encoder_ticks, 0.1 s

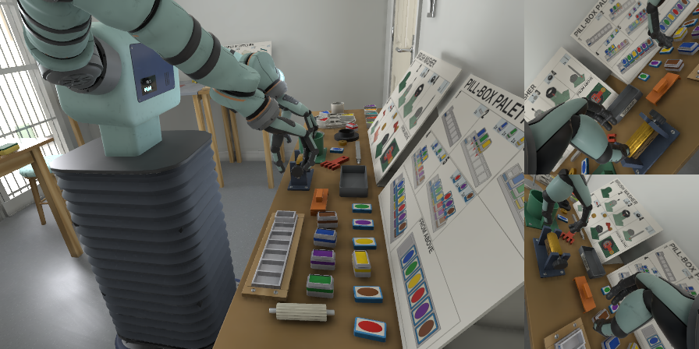R joints 113 70 -124 123 -146 36 -109, 476 -178 124, 0 0 -100, 89 45 0, 35, tips 13 16 105, 17 63 105, 3 63 106. L joints 63 28 -57 115 73 -127 121, 459 11 114, -1 1 -100, -100 4 1, 35, tips 13 -16 104, 18 -63 105, 4 -63 105. Torso joints 240. Base. Camera 586 -771 386, -26 87 -42, 97 24 -11
3335,2840,635,3452,386,2457,805,35,13,16,105,17,63,105,3,63,106,2761,2362,1405,3351,2879,600,3426,35,13,-16,104,18,-63,105,4,-63,105,240,0,0,2048

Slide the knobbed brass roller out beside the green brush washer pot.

3319,2902,641,3477,419,2426,721,35,13,15,105,17,63,105,3,63,106,2755,2317,1374,3304,2829,610,3454,35,13,-15,104,18,-63,105,4,-63,105,239,0,0,2048
